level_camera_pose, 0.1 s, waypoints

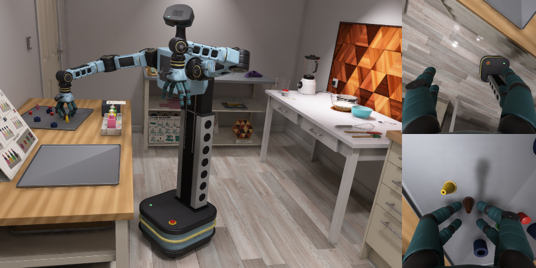R -729 616 1911, 0 100 1, -97 0 24, 25, tips 18 -20 131, 19 21 131, -19 22 131, -19 -22 131. L -81 359 1436, 0 100 0, -66 0 76, 112, tips 19 66 131, 19 -66 131, -19 -66 131, -19 66 131. Base. Camera 1482, 2 33 94, 100 -7 0
R318654728500600501403500524025t500500500i500500500m500500500r500500500 L480590609500600500434500576112t500500500i500500500m500500500r500500500 B500500500

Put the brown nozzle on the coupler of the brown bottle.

R318656728500600500403500525012t500507498i500488497m500490498r500511497
